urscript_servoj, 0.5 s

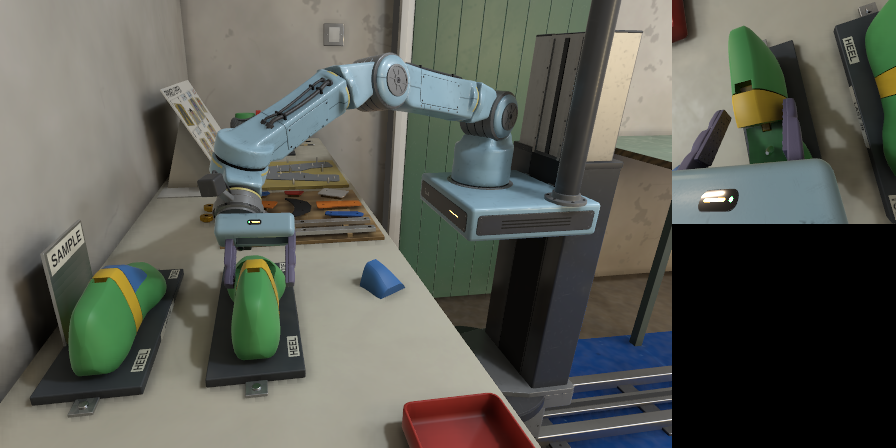R joints -30 73 10 42 -121 -51 -70, 668 533 893, 6 76 -64, 100 -8 0, 65. Torso joints 517. Camera 623 1050 1162, -16 -92 -36, -99 16 1
servoj([-0.5202, 1.2675, 0.1724, 0.7301, -2.1091, -0.8844, -1.2250])
rq_move(25)
set_torso([0.517])

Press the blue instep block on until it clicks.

servoj([-0.5102, 1.0240, 0.1862, 1.1249, -2.0865, -0.5166, -1.3013])
rq_move(9)
